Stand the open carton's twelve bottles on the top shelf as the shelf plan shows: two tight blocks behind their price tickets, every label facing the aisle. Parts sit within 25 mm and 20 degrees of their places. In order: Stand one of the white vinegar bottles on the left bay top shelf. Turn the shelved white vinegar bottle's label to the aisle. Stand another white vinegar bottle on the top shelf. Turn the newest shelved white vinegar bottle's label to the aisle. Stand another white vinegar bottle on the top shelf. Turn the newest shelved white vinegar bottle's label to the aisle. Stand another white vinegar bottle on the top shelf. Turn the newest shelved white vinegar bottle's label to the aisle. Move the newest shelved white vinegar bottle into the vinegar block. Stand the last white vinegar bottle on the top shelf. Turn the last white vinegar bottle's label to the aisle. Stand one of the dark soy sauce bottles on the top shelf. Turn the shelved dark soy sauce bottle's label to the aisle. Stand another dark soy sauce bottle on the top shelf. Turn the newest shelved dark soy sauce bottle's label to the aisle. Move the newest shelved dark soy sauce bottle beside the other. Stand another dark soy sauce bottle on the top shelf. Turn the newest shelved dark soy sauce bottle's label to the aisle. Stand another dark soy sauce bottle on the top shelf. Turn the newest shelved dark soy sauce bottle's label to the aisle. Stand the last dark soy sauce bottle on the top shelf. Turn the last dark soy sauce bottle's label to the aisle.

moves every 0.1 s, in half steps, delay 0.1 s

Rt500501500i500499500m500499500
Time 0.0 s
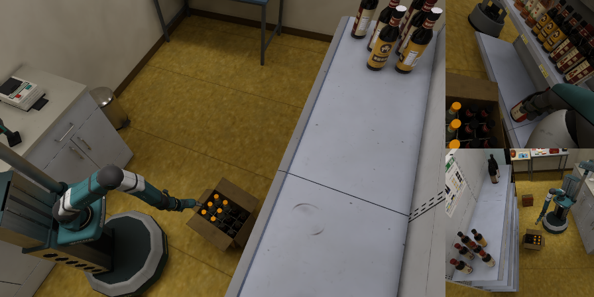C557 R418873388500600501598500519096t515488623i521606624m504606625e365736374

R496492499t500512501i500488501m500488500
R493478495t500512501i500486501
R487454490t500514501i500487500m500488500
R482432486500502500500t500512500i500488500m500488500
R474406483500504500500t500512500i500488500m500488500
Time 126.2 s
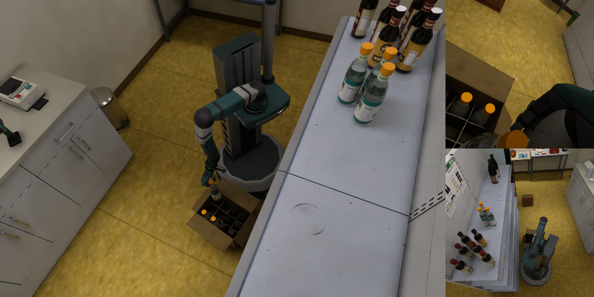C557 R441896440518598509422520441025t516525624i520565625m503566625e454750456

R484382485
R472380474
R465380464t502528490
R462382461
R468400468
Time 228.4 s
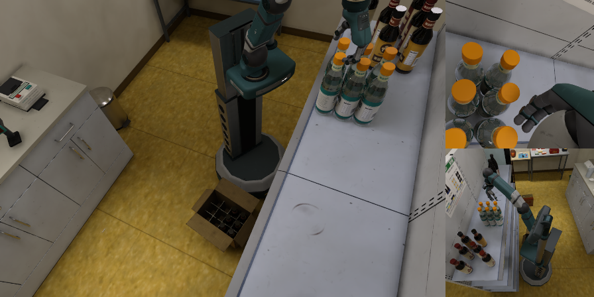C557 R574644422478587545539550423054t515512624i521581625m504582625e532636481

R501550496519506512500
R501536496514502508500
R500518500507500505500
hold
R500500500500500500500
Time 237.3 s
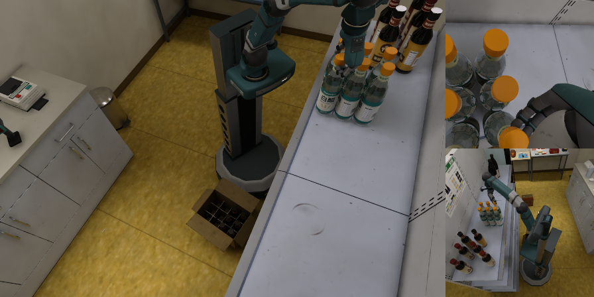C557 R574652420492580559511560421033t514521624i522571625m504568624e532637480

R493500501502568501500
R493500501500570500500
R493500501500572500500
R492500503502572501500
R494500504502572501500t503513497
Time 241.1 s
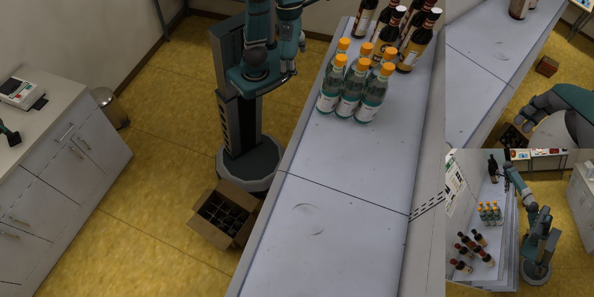C557 R535639409530591527466537414054t515512625i521582626m504581626e516630498

R421498503460444531500
R436498505467456530500
R455500504476472523500
R478500502487486512500
hold
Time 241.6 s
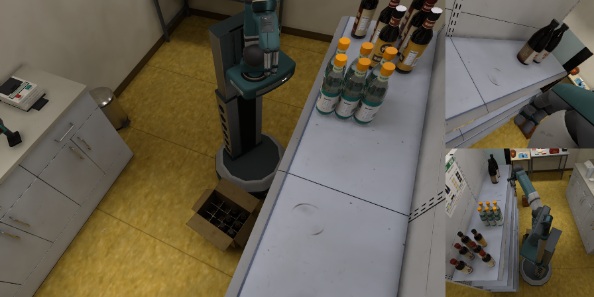C557 R519639409501600506498506400054t515512625i521582626m504581626e515630513

hold
hold
R497500501
R497504501
R500512500e501512498
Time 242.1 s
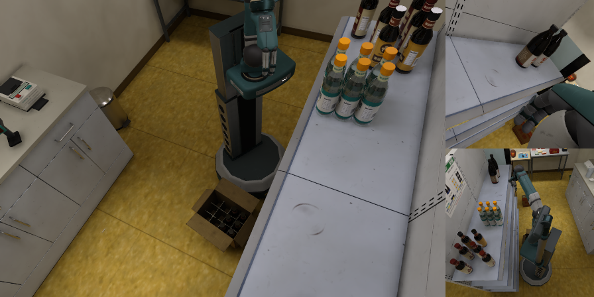C557 R518639409500600505499505400054t515512625i521582626m504581626e515630513

R500520500e499522497
R500528500e499532497
R500536500e501536498
R500544500e500542500
R500550500e499544502
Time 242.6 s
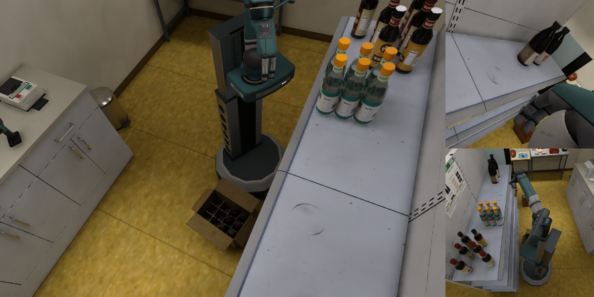C557 R518647409500600505499505400054t515512625i521582626m504581626e515638513

R500556500e500544504
R500548500e499542502
R500542500e500542500
R500540500e501542498
R500542500e501542498
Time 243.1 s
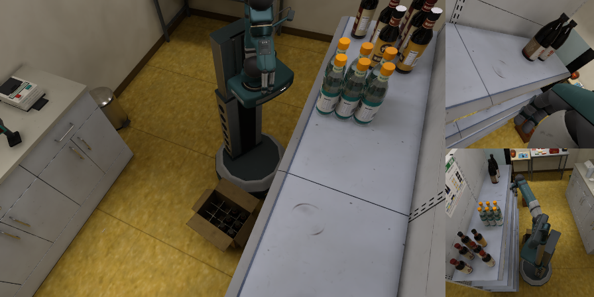C557 R518660409500600505499505400054t515512625i521582626m504581626e515649514

R500544500e500542500
R500542500e501542498
R500542500e501542498
R500542500e501542498
R500544500e500542500
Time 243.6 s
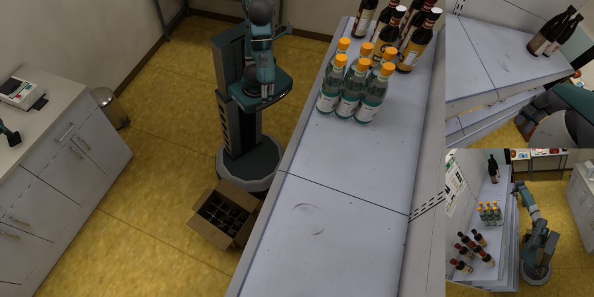C557 R518671409500600505499505400054t515512625i521582626m504581626e515661514

R500542500e501542498
R500540500e501542498
R500542500e501542498
R498542499e501542498
R500544500e500542500
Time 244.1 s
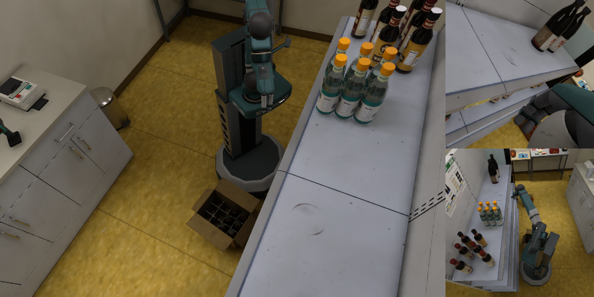C557 R518682409500600505499505400054t515512625i521582626m504581626e515672514

R500542500e501542498
R500542500e501544498
R500544500e501544498
R500544500e500544500
R500544500e500542500
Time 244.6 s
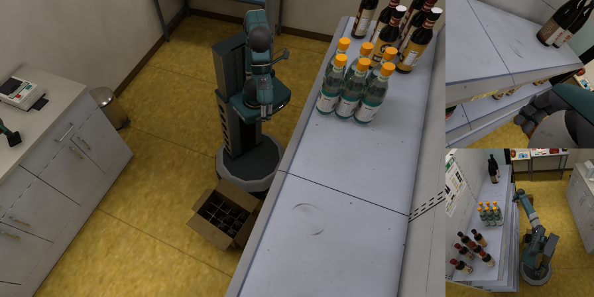C557 R518694409500600505499505400054t515512625i521582626m504581626e515683514

R500542500e501542498
R500542500e501542498
R500542500e501542498
R500542500e500542500
R500542500e501542498
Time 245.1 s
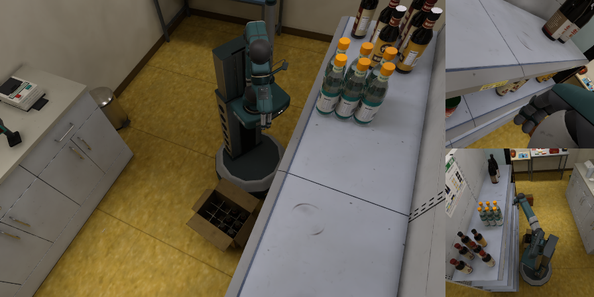C557 R518705409500600505499505400054t515512625i521582626m504581626e515695514

R500536500e500542496
R498528499e501542492
R498520499e500530494
R500512500e501514498
hold
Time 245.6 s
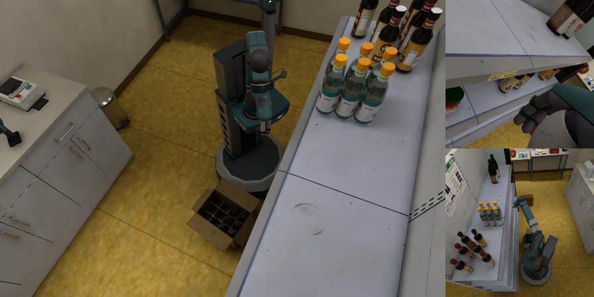C557 R518713409500600505499505400054t515512625i521582626m504581626e515703513

hold
R496524499t500506500i500495500m500495500
R491550496502502501500
R486586492502504501500t500501500i500499500m500499500
R482616486502506501500t500507499i500496499m500498499
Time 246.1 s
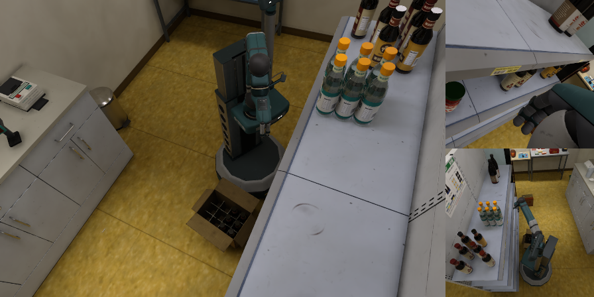C557 R517720409500600506498506400045t516517625i521577626m504577626e515703516

R478638485502506501500t499500500i500499500m500499500
R475646486502506501500t500506499i500495499m500497499
R474650485502506501500t500499500i500500501m501500500
R474650485500506500500
R474650485500508500500i500501500
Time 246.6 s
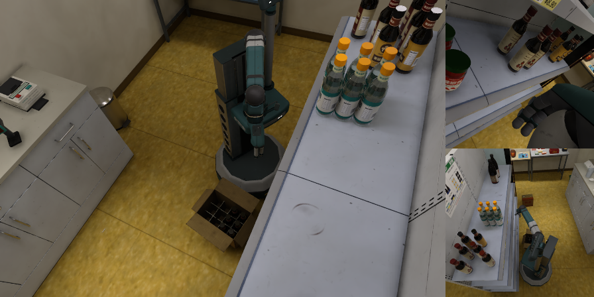C557 R511757405501600508493508401040t515520624i521575626m504575625e516703518

R474652485502508501500
R472652484502506501500t500499500m499500500
R471652486502506501500
R471650486500506500500
R471650486500506500500
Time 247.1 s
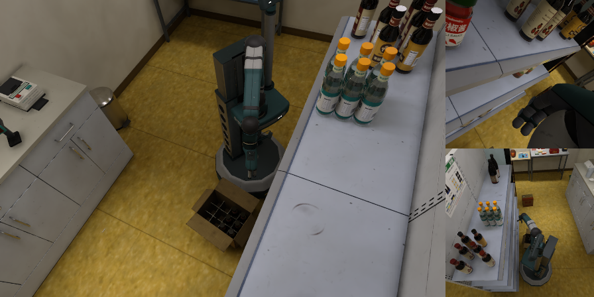C557 R505797401501599510487510401042t515518624i521575625m504576625e514703502

R471650486500506500500
R468652487500508500500
R468652487500508500500
R468652487502506501500
R468650487502506501500
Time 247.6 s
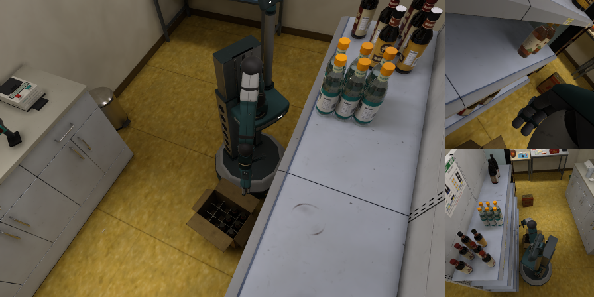C557 R497836398502599511481512403042t515518624i521575625m504576625e508713471

R468652487500506500500
R468652487500506500500
R468652487500506500500
R468650489500506500500
R468652489500508500500
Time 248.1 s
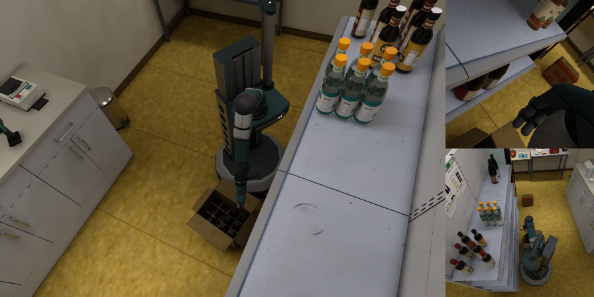C557 R490875396503599513475514404042t515518624i521575625m504576625e498739442

R468654489500508500500
R468652489500506500500
R467650491500506500500
R469652492500506500500
R473646493500506500500
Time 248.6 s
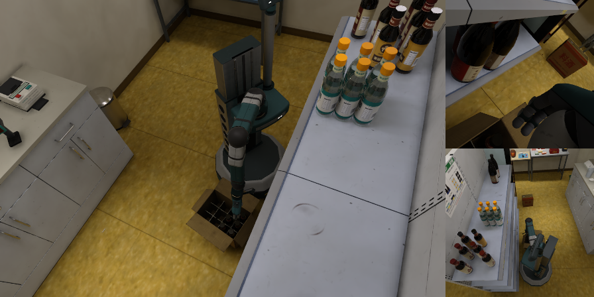C557 R482915394505599515470516406042t515518624i521575625m504576625e489776429

R478638496
R486624497
R493608497
R496580499
R498554499
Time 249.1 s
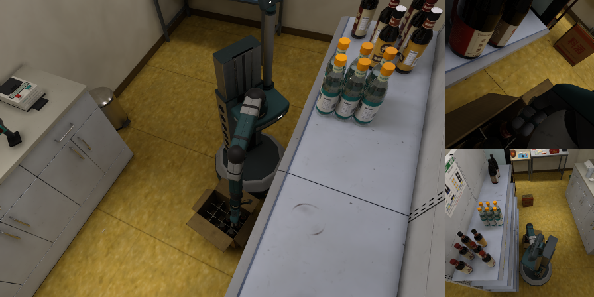C557 R478947393505599516468517407042t515518624i521575625m504576625e488806431

R499526497
hold
hold
hold
R499512502488500504500
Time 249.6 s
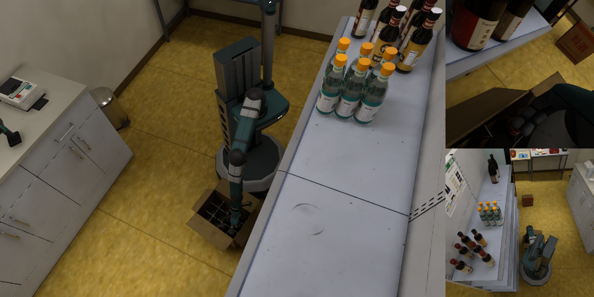C557 R478952393505599515468516407042t515518624i521575625m504576625e488810431

R500526504477500508500
R502536505478500506500
R501540503485500505500
R499536502492500503500
R499528502
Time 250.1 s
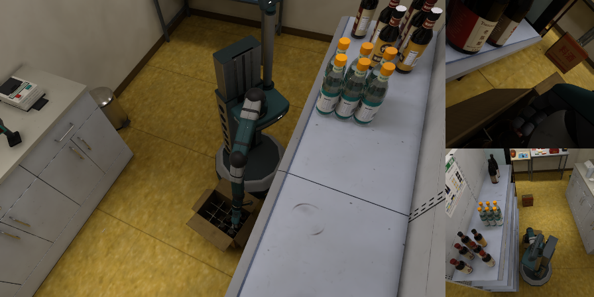C557 R478960393500600501467501406042t515518624i521575625m504576625e489819434

R500516500
hold
R500500500
hold
Rt500506500i500495500m500495500
Rt500512500i500489500m500488500
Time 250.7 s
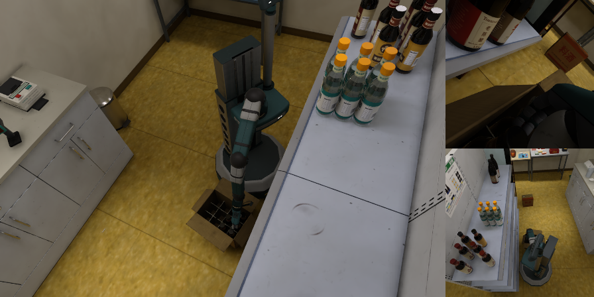C557 R478963393500600500467500406040t515519624i521574625m504575625e489823436

Ri500489500
Rt500507500m500493500
Rt501507498i499495498m501501499
R502502501t502519494i499489496m501498498
Rt503527490i499483494m501495497
Rm500493497
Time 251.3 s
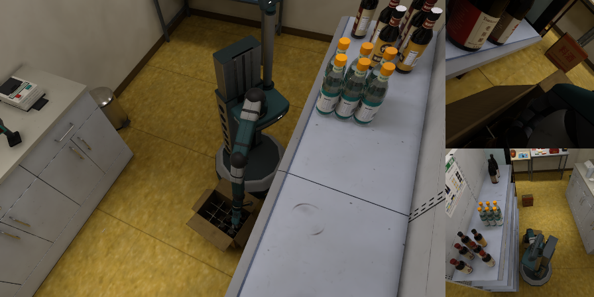C557 R478963393500600500467500406025t515527624i521569625m504567625e489823436

Rt503528490i499479493m500490497
hold
Rt503529489i499478493
R500498500
R500496500
R500484500t503530488
R500466500
R499436497
R499406497
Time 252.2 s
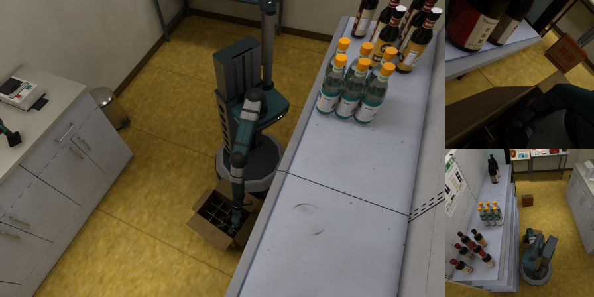C557 R478959393500600501467500406025t515528624i521568625m504567625e489817433

R499390497
R501384498
R500382500
R500382500
R501382498
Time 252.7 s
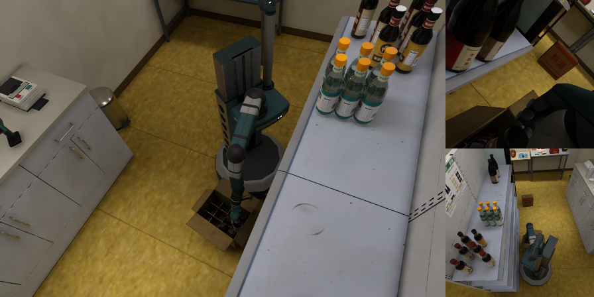C557 R478931393500600500467500406024t515528624i521568625m504567625e487787429

R501384498
R501384498
R500384500
R500384500
R498382499
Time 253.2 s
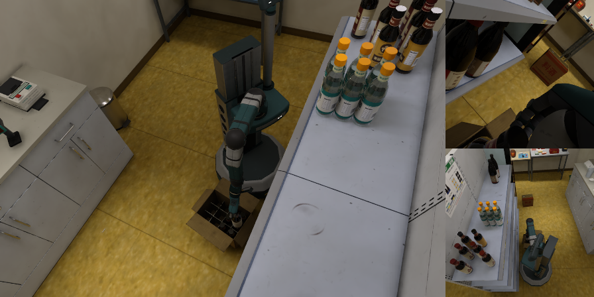C557 R478902393500600500467500406024t515528624i521568626m504567625e489759434

R499378497
R501372498
R500368500
R500370500
R500392500
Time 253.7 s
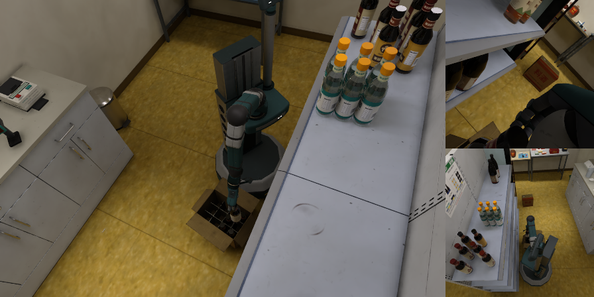C557 R478871393500600500467500406024t515528624i522568626m504567625e494732449

R501420498
R501456498
hold
R500494500
hold
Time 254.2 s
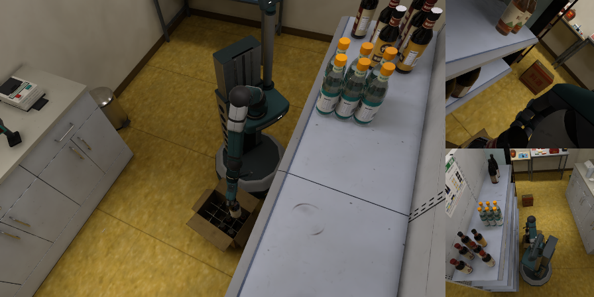C557 R478858393500600500467500406024t515528624i522568626m504567625e496725456

hold
hold
R500490500
R500482500e501486503
R500474500e501476503
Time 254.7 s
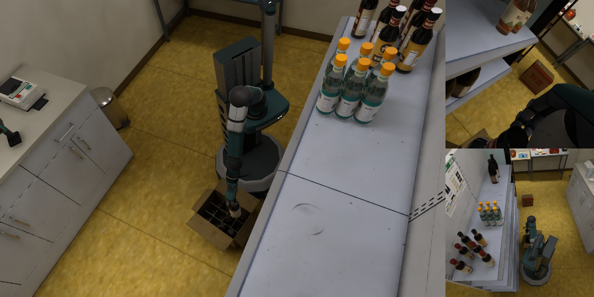C557 R478857393500600501467500406024t515528624i522568626m504567625e497724456

R500470500e500470500
R500464500e501466503
R500456500e501460503
R500450500e500454504
R499446502e501450507
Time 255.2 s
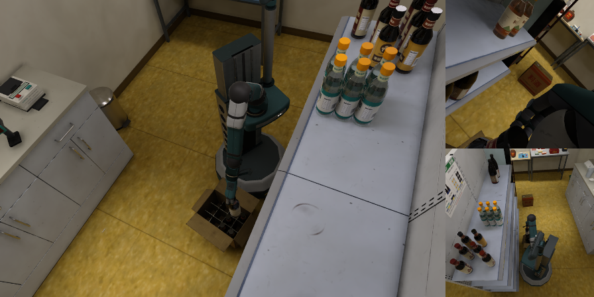C557 R478849393500600500467500406024t515528624i522568626m504567625e497715456

R499440502e504446512
R502442501e503448510
R502448501e502452505
R500452500e501454503
R500452500e501454503
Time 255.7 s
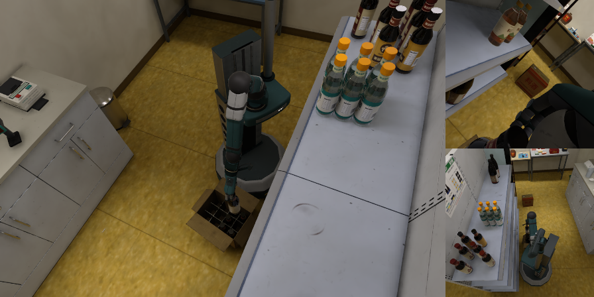C557 R478836393500600501467500406024t515528624i522568626m504567625e497702457

R500452500e501454503
R500450500t503529489i499477492m501490496e500454504
R500452500e501454503
R499452502e501454503
R499454502e501454503
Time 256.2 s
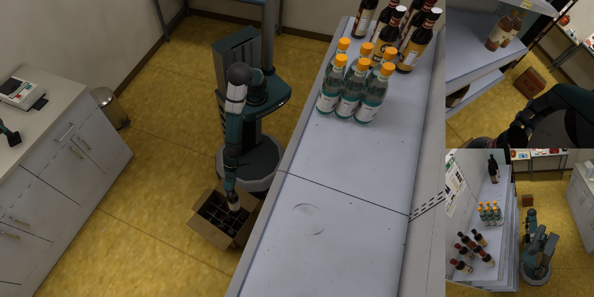C557 R478824393500600500467500406024t515528624i523568625m504567625e497691457

R500450500e502454505
R502450501e502454505
R502452501e501454503
R500450500e501452503
R500450500e501452503
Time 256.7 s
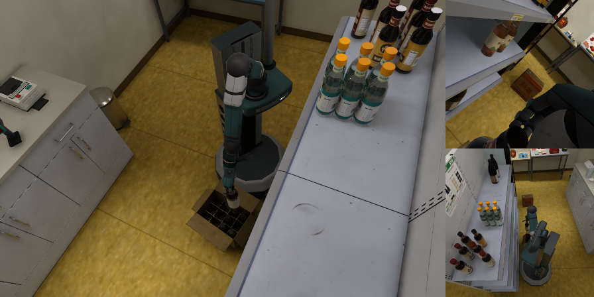C557 R478813393500600500467500406024t515528624i523568625m504567625e497680457

R499448502t505529489e502452505
R499450502e500454504
R500452500e501454503
R500454500e500456500
R502450501e501452503
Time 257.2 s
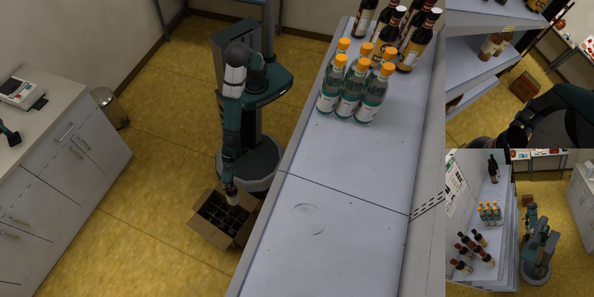C557 R478801393500600501467500406024t516528624i523568626m504567625e497668457

R502448501e502450505
R500450500e500454504
R500454500e501456503
R500452500e500454504
R501450503e502452505
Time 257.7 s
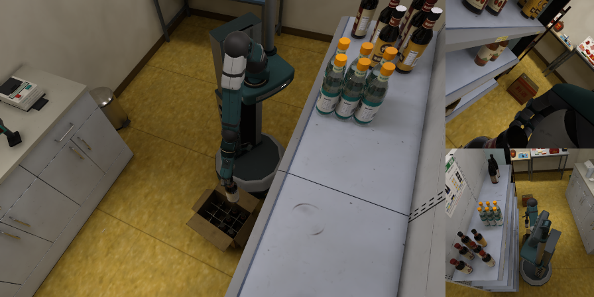C557 R478790393500600501467500406024t516528624i523568626m504567625e497657457

R501448503e502452505
R500450500e501454503
R500452500e501454503
R500452500e501454503
R501450503e500454504
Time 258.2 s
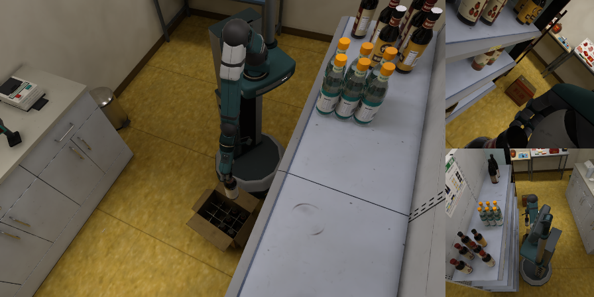C557 R478779393500600501467500406024t516528624i523568626m504567625e497645457

R502450501e500454504
R500452500e501456503
R500454500e501456503
R499454502e501456503
R501452503e501454503
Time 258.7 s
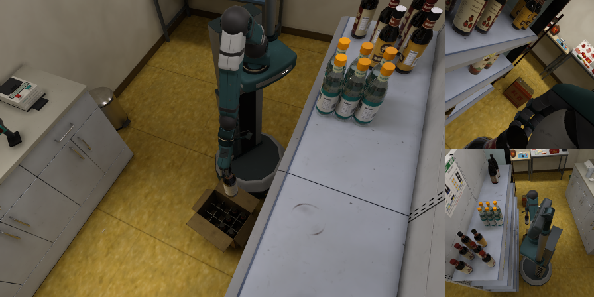C557 R478768393500600500467500406024t516528624i523568625m504567625e497634457

R502454501e500456500
R500460500e500460496
R500468500e499468497
R500476500e500476500
R501482503e499488502
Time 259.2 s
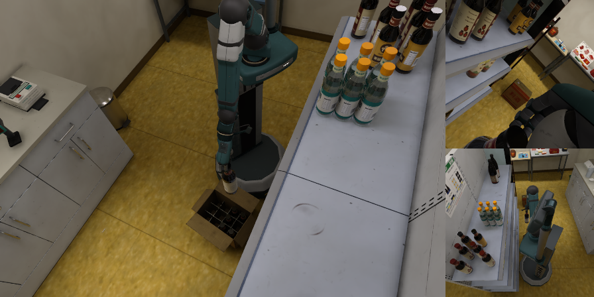C557 R478759393500600500467500406024t516528624i523568625m504567625e496626456

hold
hold
R500492500
hold
hold
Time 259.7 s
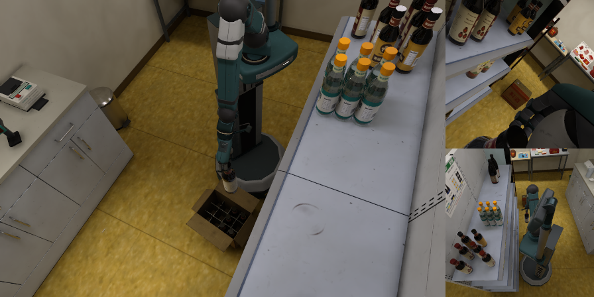C557 R478758393500600500467500406024t516528624i523568626m504567625e496625456

hold
R500484500e500486504
R500468500e500470504
R500452500e502456505
R501446503e502450505
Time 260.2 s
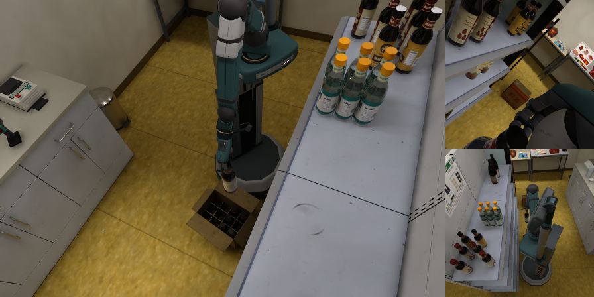C557 R478754392500600500467500406024t516528624i523568626m504567625e496620456

R501452503e501452503
R502466501e500466500
R500482500
hold
hold
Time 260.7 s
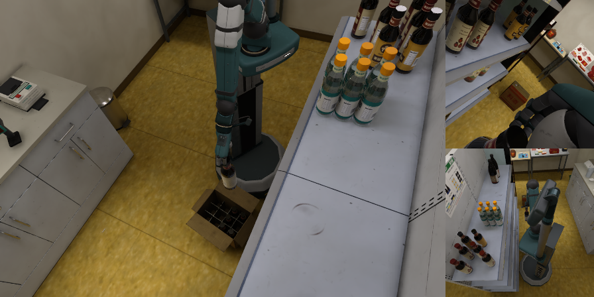C557 R478747393500600501467501406024t516528624i523568626m504567625e496614456

hold
hold
hold
R503484499
R507472499498500499500
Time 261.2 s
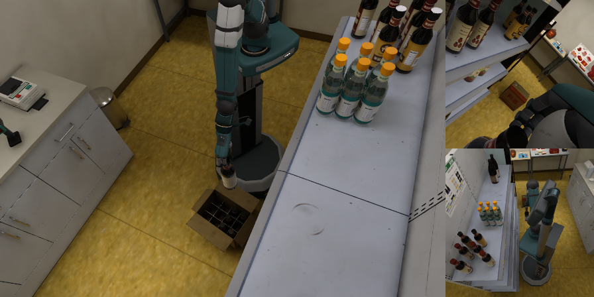C557 R478747393500600501467500406024t516528624i523568626m504567625e496614456

R510454496498498499500
R514440493500496500500
R520424488500494500500
R523410485500494500500
R528392483500494500500
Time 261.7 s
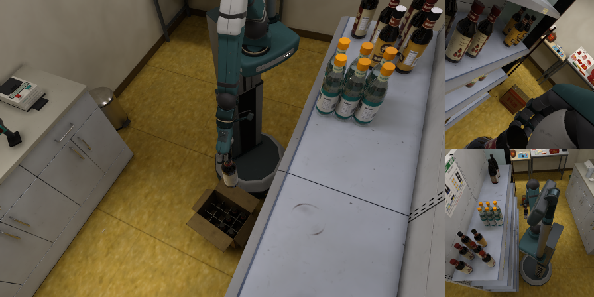C557 R482733390500600500470500405024t516528624i523568626m504566625e502605466

R533378483501492498500
R536366480500492500500
R539360479500492500500
R541356478500492500500
R540356480500492500500
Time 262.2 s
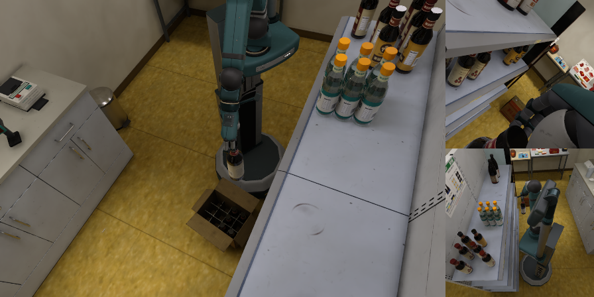C557 R490701385500600500477500403024t516528624i523568626m504566625e510596485

R540356480500490500500
R543358478500490500500
R549366479501490498500
R556376477501488498500
R566390475500486500500
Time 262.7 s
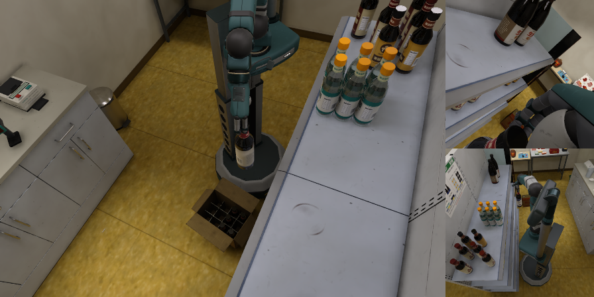C557 R501666380501600500486500401024t516527624i523568626m504566625e513593494

R578406473500484500500
R591424472500482500500
R602442472498480499500t504529489i497477491
R611458475498478499500
R615472481501478498500
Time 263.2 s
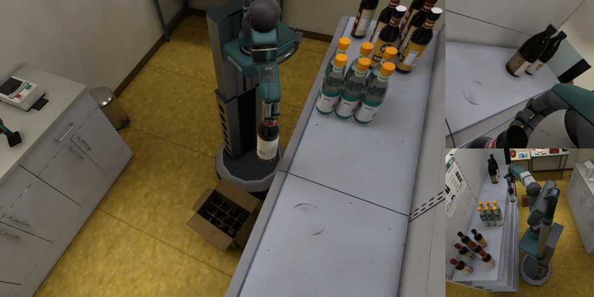C557 R520648373500600500500500400024t516527624i522568625m504566625e515594490

R617484486501478498500
R616494490498478499500
R612498495498480499500
R604498498498482499500
R594498501500484500500
